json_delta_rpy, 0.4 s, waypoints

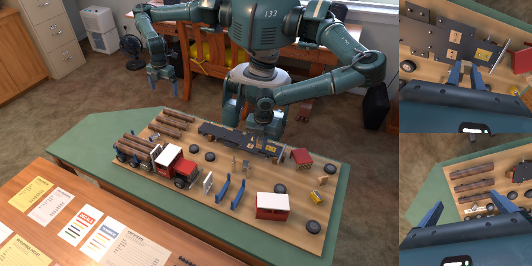R 375 -298 189, 0 0 -100, 0 100 0, 110. L 411 161 97, 0 1 -100, -6 100 1, 23. Base. Camera 1116 342 845, -61 -39 -69, -49 87 -6

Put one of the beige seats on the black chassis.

{"right": {"position": {"x": -0.1, "y": 0.0, "z": -0.6}}, "left": {"position": {"x": -6.4, "y": -37.8, "z": -7.8}, "rotation": {"roll": -0.4, "pitch": 0.1, "yaw": -3.4}, "grip": 0.10}}
